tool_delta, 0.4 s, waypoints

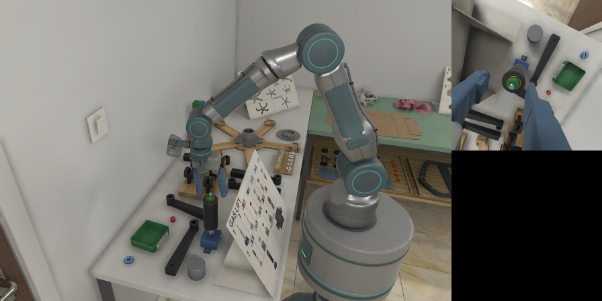R -70 680 870, 0 100 1, -99 0 17, 66. Base. Camera 908, 1 52 86, 100 -1 0

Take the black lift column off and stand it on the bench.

R500496563500500500500 B500500500
